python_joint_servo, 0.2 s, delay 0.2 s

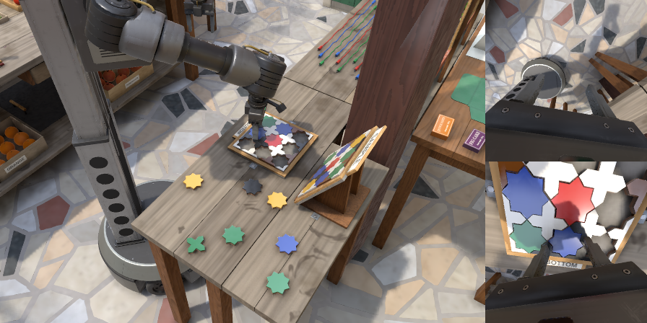R joints 65 9 -110 79 -62 -19 3, 451 -88 837, 0 0 -100, -40 -92 0, 66. L joints 79 64 -111 131 -69 -23 45, 319 379 983, 0 0 -100, 95 -30 0, 80. Torso joints 914. Base. Camera 192 -1136 1879, 13 65 -75, 98 -19 0
right.servo_j([1.143, 0.160, -1.921, 1.378, -1.078, -0.335, 0.048])
right.gripper.move(0.066)
left.servo_j([1.382, 1.124, -1.941, 2.289, -1.196, -0.405, 0.794])
left.gripper.move(0.080)
torso.move(0.914)
base.move(0.000, 0.000, 0.000)

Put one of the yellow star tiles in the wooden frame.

right.servo_j([1.166, 0.275, -1.902, 1.663, -1.159, -0.426, 0.211])
right.gripper.move(0.072)
left.servo_j([1.383, 1.123, -1.941, 2.292, -1.199, -0.406, 0.799])
